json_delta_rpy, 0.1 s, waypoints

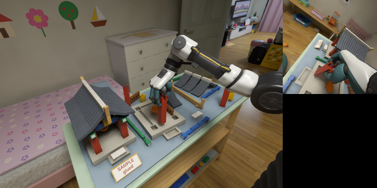R 517 -167 186, -3 2 -100, 45 89 0, 22, tips 15 27 125, 24 63 126, 7 64 125, -10 43 56, -22 42 51. Base. Camera 292 262 545, 51 -66 -55, -82 -57 -7

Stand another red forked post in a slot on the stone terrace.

{"arm": {"position": {"x": 11.9, "y": 17.2, "z": -4.9}, "rotation": {"roll": -0.2, "pitch": -0.7, "yaw": -1.6}, "grip": 0.08, "thumb": {"thumb_x": 3.2, "thumb_y": 21.9, "thumb_z": -6.2}, "index": {"index_x": -3.0, "index_y": -14.0, "index_z": -5.0}, "middle": {"middle_x": -0.6, "middle_y": -9.0, "middle_z": -3.7}, "ring": {"ring_x": -0.1, "ring_y": 0.3, "ring_z": -0.1}, "little": {"little_x": 0.5, "little_y": -0.4, "little_z": 0.4}}, "base": {"forward": -0.4, "left": -0.3, "turn_left": 0.0}}
